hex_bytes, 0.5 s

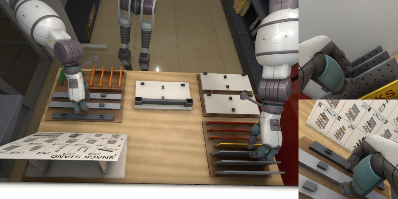R -276 715 351, 1 100 0, -1 0 -100, 36, tips 21 30 153, 30 86 155, 6 86 154. L 445 646 120, -1 95 -32, 1 32 95, 15, tips 22 -40 153, 30 -76 155, 6 -76 154. Base. Camera 1639, 4 89 46, 100 -4 0

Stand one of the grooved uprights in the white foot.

7BE80797F80A7E5800B3A800800800800800800800800800800800800800800800E0A800800800800800800800800800800800800
